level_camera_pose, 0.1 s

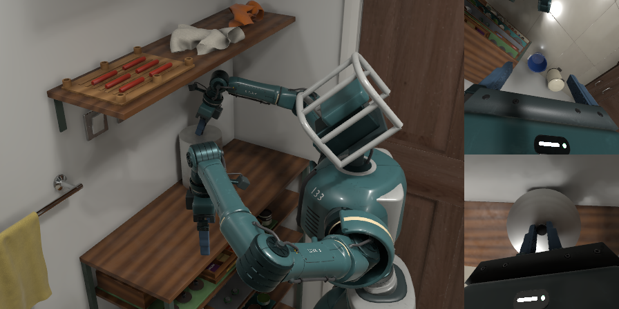R -132 960 1831, -36 93 11, 30 0 95, 20. L -73 846 1091, 0 100 0, -7 0 -100, 110. Base. Camera 1176, -1 50 86, 100 2 0
R467740708464593511530500595020 L482712523500600500493500400110 B500500500

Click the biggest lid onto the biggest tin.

R467743708465593511530500595000
